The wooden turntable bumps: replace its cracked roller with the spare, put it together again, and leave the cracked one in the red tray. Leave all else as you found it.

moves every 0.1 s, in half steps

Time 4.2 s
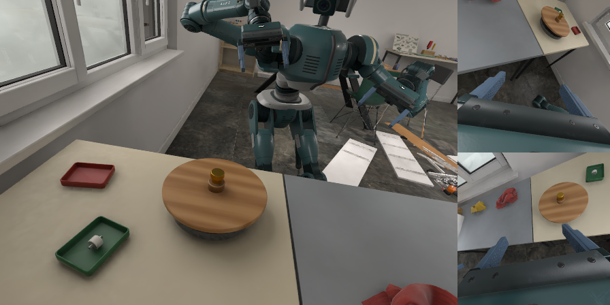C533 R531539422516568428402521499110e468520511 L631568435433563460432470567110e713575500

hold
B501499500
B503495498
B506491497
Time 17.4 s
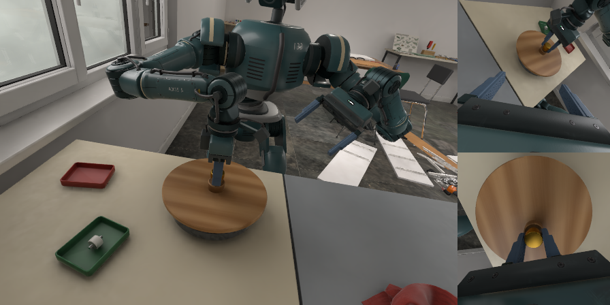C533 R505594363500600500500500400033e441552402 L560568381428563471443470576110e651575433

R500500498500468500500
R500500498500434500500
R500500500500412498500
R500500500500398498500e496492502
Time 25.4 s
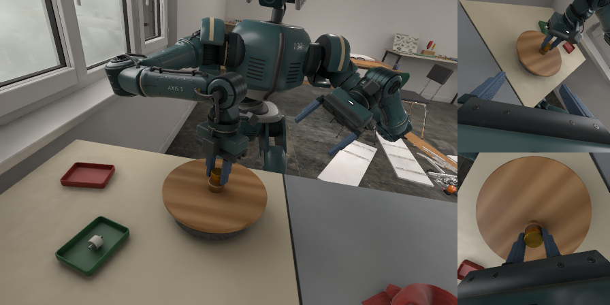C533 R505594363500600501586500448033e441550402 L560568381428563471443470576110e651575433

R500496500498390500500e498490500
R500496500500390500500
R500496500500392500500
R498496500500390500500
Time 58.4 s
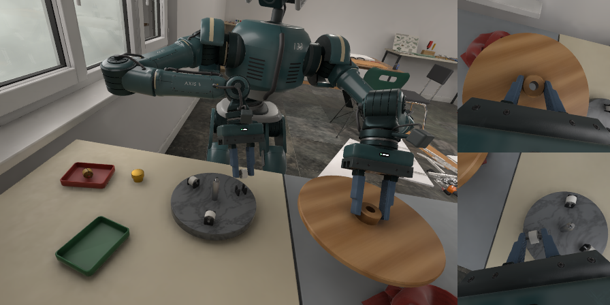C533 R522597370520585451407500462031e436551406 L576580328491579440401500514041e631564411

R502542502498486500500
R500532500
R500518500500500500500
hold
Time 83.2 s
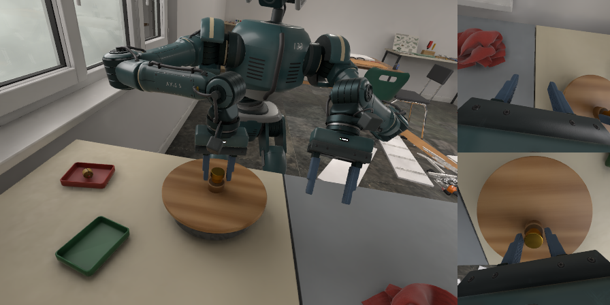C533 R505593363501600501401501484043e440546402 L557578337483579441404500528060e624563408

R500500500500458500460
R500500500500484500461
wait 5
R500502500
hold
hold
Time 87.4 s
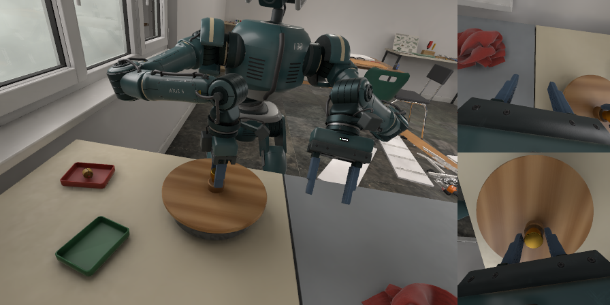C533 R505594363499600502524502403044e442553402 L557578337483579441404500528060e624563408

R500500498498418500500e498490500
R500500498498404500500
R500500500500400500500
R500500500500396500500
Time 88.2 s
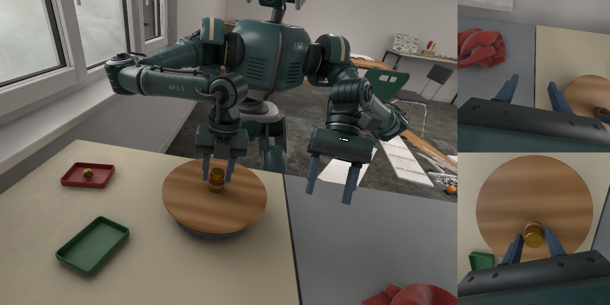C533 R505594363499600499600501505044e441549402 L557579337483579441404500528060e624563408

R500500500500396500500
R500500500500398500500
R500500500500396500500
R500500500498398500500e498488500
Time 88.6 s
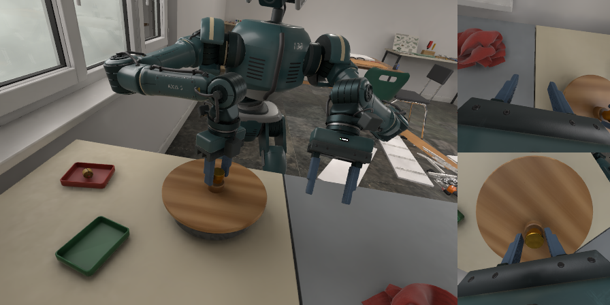C533 R505594363500600499559501581044e440549402 L557578337483579441404500528060e624563408

R500500498498398500500
R500500500500398500500
R502500500500398500500
R500500500500398500500
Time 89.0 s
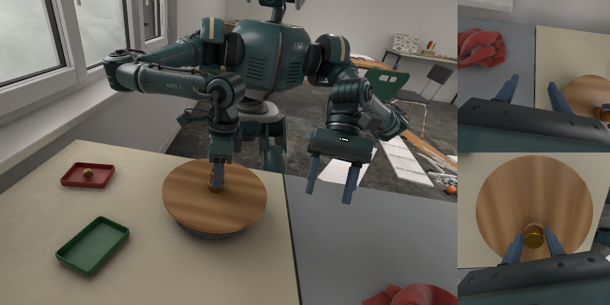C533 R505594363501600499485501599044e440548403 L557578337483579441404500528060e624563408

R500500500500396500500
R500500500498398500500e498490500
R500500500498396500500
R500500500500398500500
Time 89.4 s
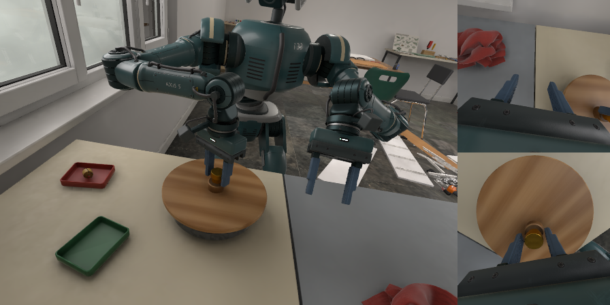C533 R505594363502600500420502559044e439546403 L557579337483579441404500528060e624563408

R500500500500396500500
R500500502500398500500
R500500502500412500500
R500500500498430500460e502494498
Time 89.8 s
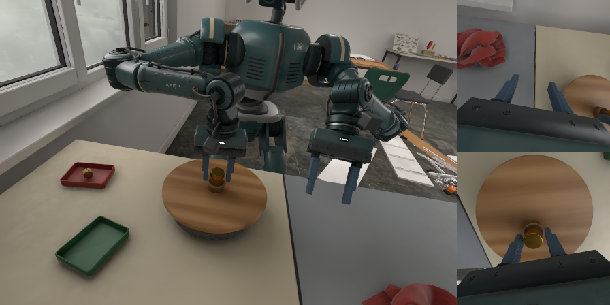C533 R505594363501600502401502490044e440546402 L557578337483579441404500528060e624563408

R500500500498458500460
R500498500500484500461
hold
hold
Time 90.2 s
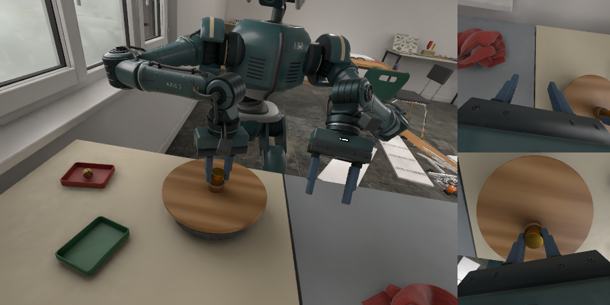C533 R505594363501600501404502470033e440546402 L557579337483579441404500528060e624563408

R500500500500530500500
R500500500500562500500
R500500500500582500500
R500500500500596500500
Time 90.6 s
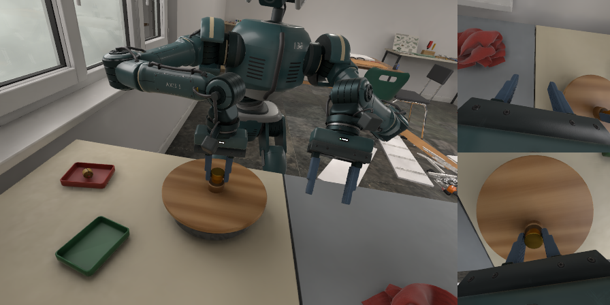C533 R505594363502600501400502510033e440546402 L557578337483579441404500528060e624563408

R500500500500602500500e500500500
R500500500500604500500
R500500500500602500500
R500500498502602500500
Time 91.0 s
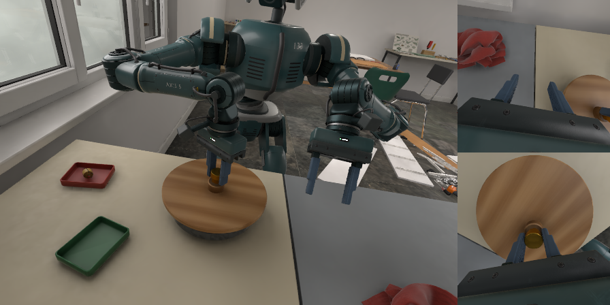C533 R505594363502600499436502577033e439547403 L557579337483579441404500528060e624563408

R500500498502604500500e502498498
R500500498500606500500
R500500498500604500500
R500500498500604500500
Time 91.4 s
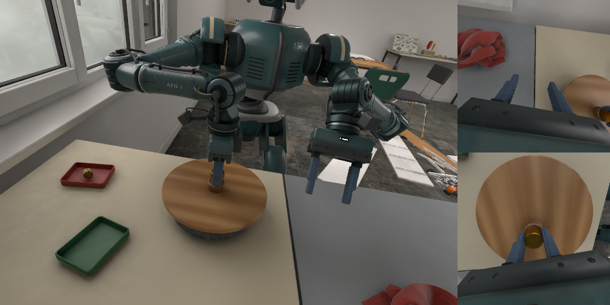C533 R505594363501600498499502600033e440548403 L557578337483579441404500528060e624563408

R500500498500604500500
R500500498500604500500e502502498
R498500498500602498500
R498500498500602498500
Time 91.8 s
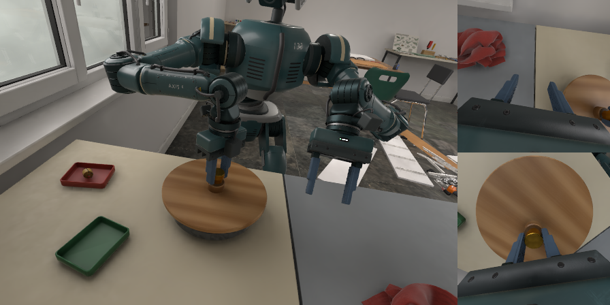C533 R505594363499600498577502564033e440549402 L557579337483579441404500528060e624563408

R498500498500604500500
R498502498500606498500
R498502498500604498500e504504498
R498502498500604498500
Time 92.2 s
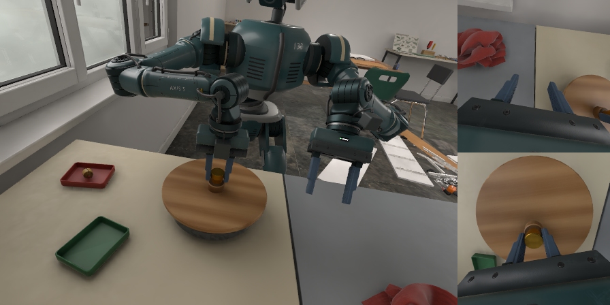C533 R505594363498600499600502501033e441550402 L557578337483579441404500528060e624563408

R498502498500604498500
R498502498500606500500e500504500
R498502498500604500500
R498502500500602500500
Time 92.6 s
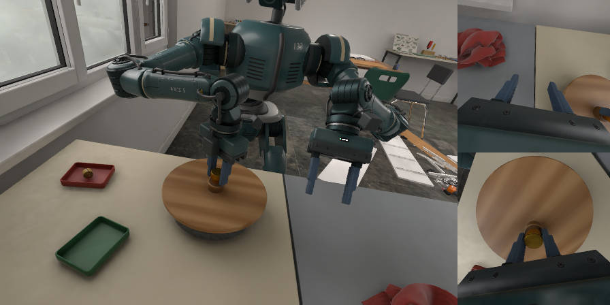C533 R505594363498600501564502423033e442551402 L557579337483579441404500528060e624563408

R498502500500590500500
R498502500500570500511
R498502500500542500500
hold
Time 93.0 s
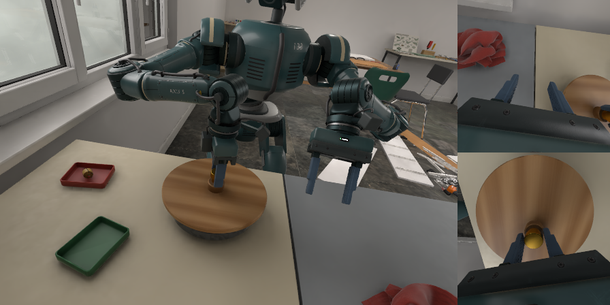C533 R505594363499600502518502402039e442553402 L557578337483579441404500528060e624563408

hold
R500500500500494500500
R500500500500472500500
R500500500500444500500e498490500
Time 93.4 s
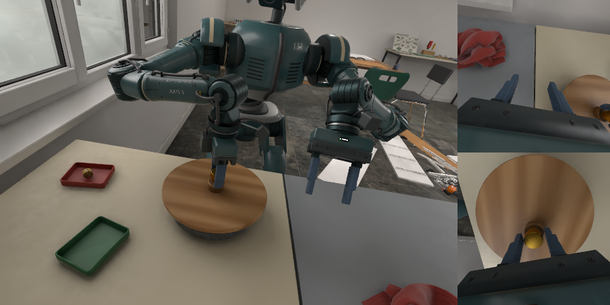C533 R505594363499600502520502402044e442553402 L557578337483579441404500528060e624563408

R500498498500420500500
R500500500500406500500
R500500500500400500500
R500500498498398500500
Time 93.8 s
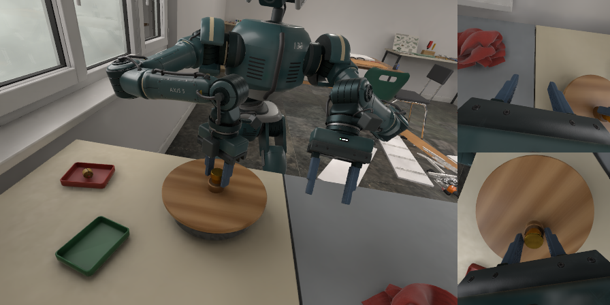C533 R505594363498600500580502440044e442551402 L557579337483579441404500528060e624563408

R500500498500400500500e494490501
R500500500500400500500
R500498500500398500500
R500500500500398500500
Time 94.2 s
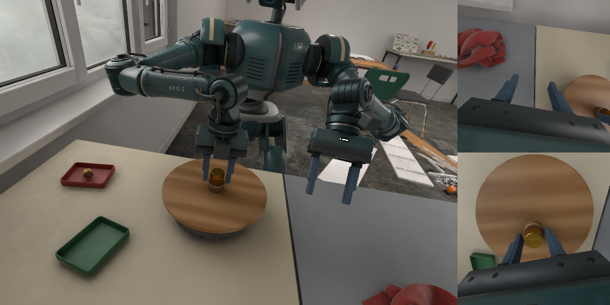C533 R505594363499600499599502513044e441550402 L557578337483579441404500528060e624563408

R500500500500400500500
R500500500500400500500e496490502
R500500500500398500500
R500500500500398500500
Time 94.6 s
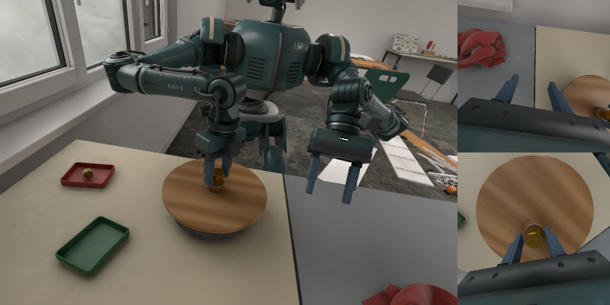C533 R505594363500600498562501578044e440548402 L557578337483579441404500528060e624563408

R500500500500398500500
R500500500500398500500
R500500500500400500500e498492500
R500500500498398500500
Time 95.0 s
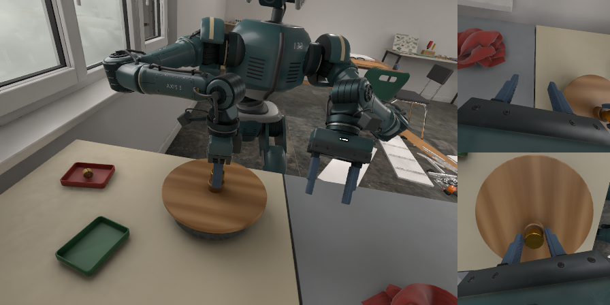C533 R505594363501600499500501600044e440548403 L557579337483579441404500528060e624563408

R500500500498400500500
R502500500500400500500
R502500500500400500500
R500500500500400500500e498492500
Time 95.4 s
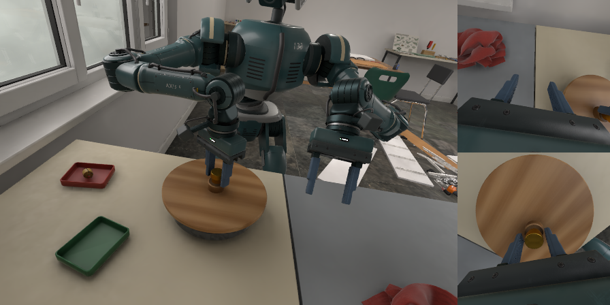C533 R505594363502600500430501572044e440547403 L557578337483579441404500528060e624563408

R500500500500398500500
R500500500500400500500
R500500502498412500500
R500500502498430500460
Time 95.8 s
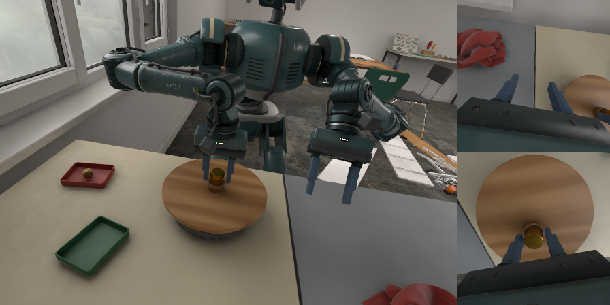C533 R505594363502600501400501505044e440546402 L557578337483579441404500528060e624563408

R500500500500460500460
R500500498500486500460
hold
R500500500500500500500
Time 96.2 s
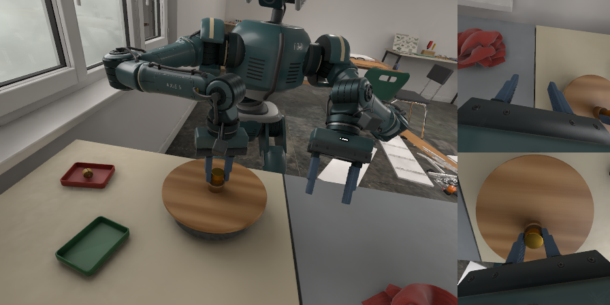C533 R505594363501600501402502479033e440546402 L557578337483579441404500528060e624563408

hold
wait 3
R500500498500530500500
R500500498500562500500e500496500
R500500498500584500500
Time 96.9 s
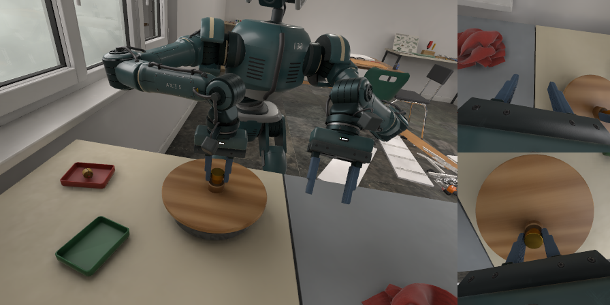C533 R505594363502600501400502509033e440546402 L557578337483579441404500528060e624563408

R500500498500598500500
R500500498500604500500
R500500498500606500500
R498500498500606500500e500500500
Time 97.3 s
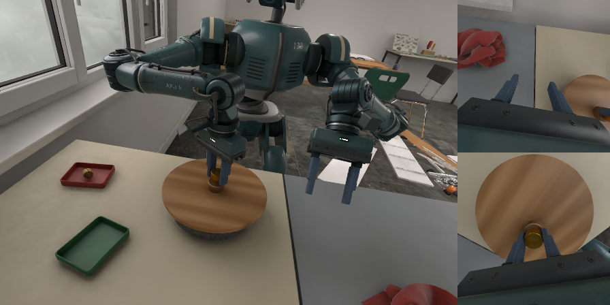C533 R505594363502600499436502577033e440547403 L557578337483579441404500528060e624563408

R498500498500606500500
R498500498500606500500
R498500498500606500500
R498500498500606500500e502500498
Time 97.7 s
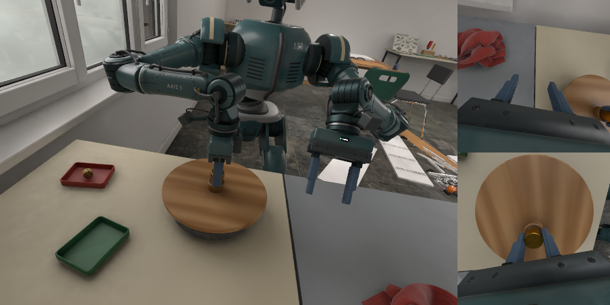C533 R505594363501600498500502600033e440548403 L557578337483579441404500528060e624563408

R498500498500606500500
R498500498500606500500
R498500498500606500500
R498500498500606500500
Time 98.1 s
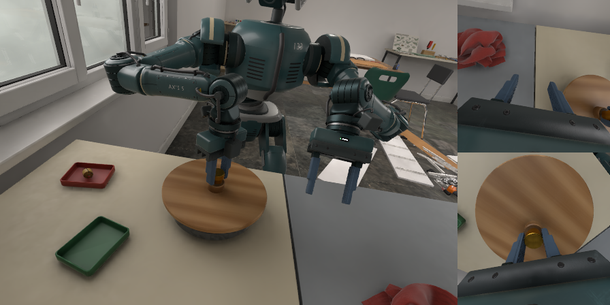C533 R505594363499600498578502562033e440549402 L557578337483579441404500528060e624563408

R498500498500606498500e500500500
R498500500500606498500
R498500500500606498500
R498500500500606498500
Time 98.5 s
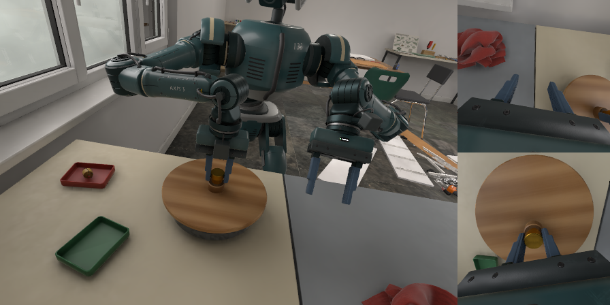C533 R505595363498600499599502488033e441550402 L557578337483579441404500528060e624563408

R498500500500604498500
R498500500500598498500
R498500500500588498500e502504500
R498500500500576500500
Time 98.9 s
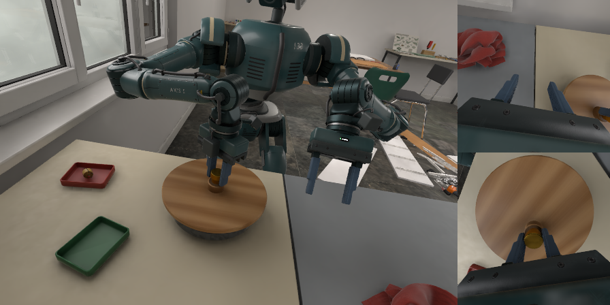C533 R505595363498600501568502427033e442551402 L557578337483579441404500528060e624563408

R498500500500568500500
R498500500500560500500
R498500500500554500500
R498500500500546500500
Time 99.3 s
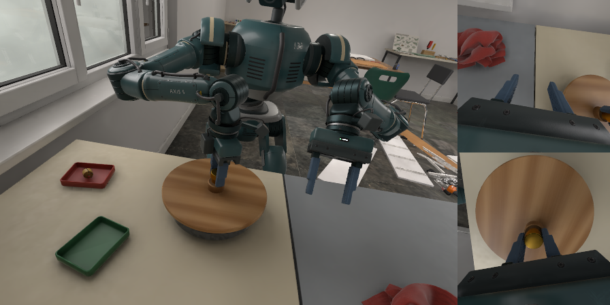C533 R505595363499600501532502405033e442553402 L557579337483579441404500528060e624563408

R498500500500542500500e496496502
R500500500500536500500
R500500500500530500500
R500500500500518500500
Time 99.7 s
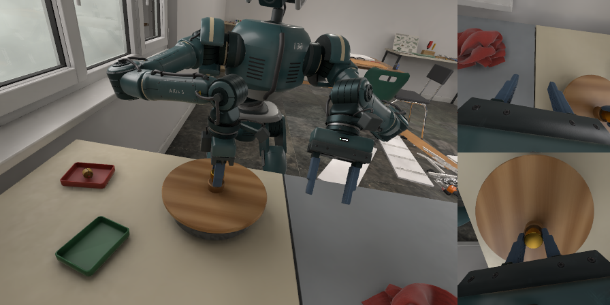C533 R505595363499600502510502400033e442552402 L557578337483579441404500528060e624563408

hold
hold
R500500500500504500523
hold
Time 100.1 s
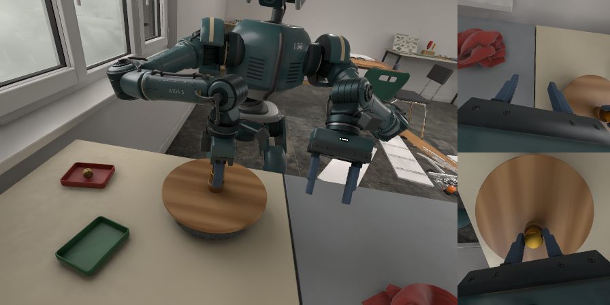C533 R505594363499600502508502400041e442552402 L557578337483579441404500528060e624563408

hold
hold
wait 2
R500498500
R500488500
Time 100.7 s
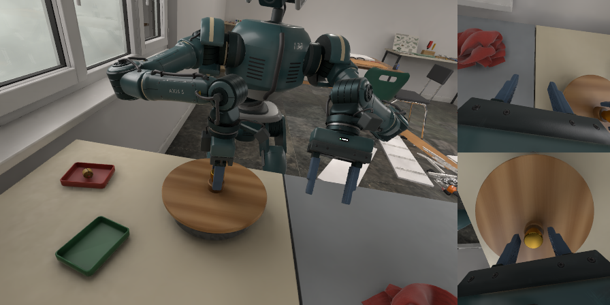C533 R505594363499600502507502400056e442552402 L557578337483579441404500528060e624563408

R500472500498500500500
R496452500490500501500
R490436499482500502500
R471440505474500501500
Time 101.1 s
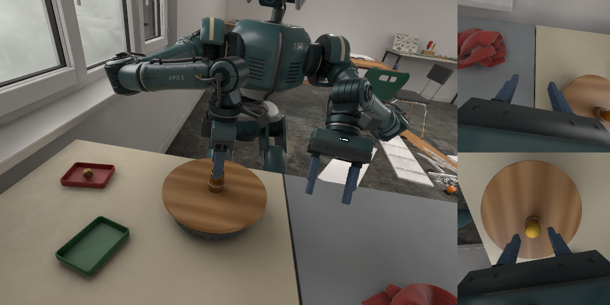C533 R504587363499600496507496400056e440549402 L557578337483579441404500528060e624563408

R451450509468500503500
R439462512466500503500
R434468516464500502500
R432474517465500505500
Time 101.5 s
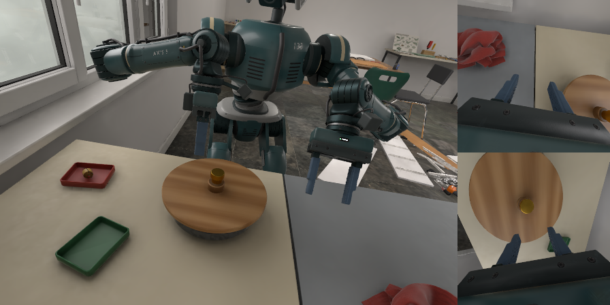C533 R491575365498595468507469405056e427545414 L557578337483579441404500528060e624563408

R432476515465500505500
R446484513474500501500
R463488510482500502500
R481494506
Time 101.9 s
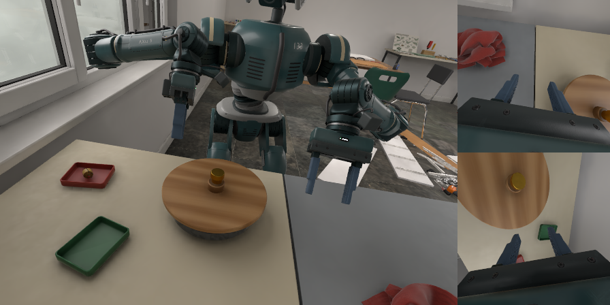C533 R479571368496586449508450414056e416543429 L557578337483579441404500528060e624563408

R494498501498500500500
hold
hold
hold
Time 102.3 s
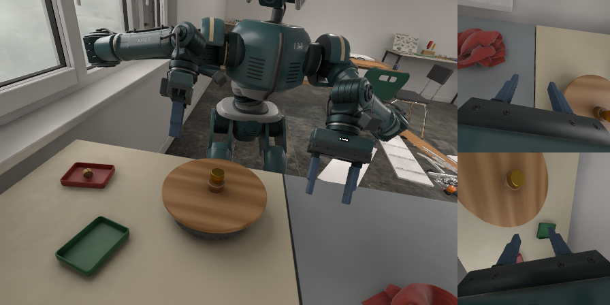C533 R478571368496586448508449414056e415543430 L557578337483579441404500528060e624563408

hold
hold
hold
hold
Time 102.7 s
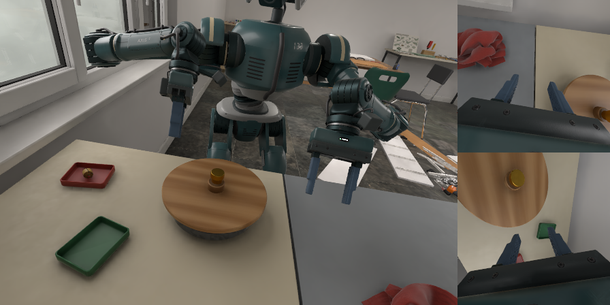C533 R479571368496586449508449414056e415543430 L557578337483579441404500528060e624563408

hold
hold
hold
hold
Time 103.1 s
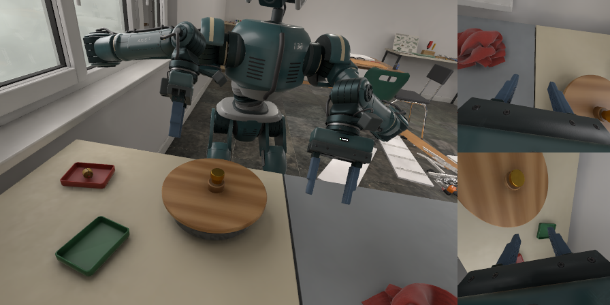C533 R479571368496586449508449414056e415543430 L557578337483579441404500528060e624563408

done
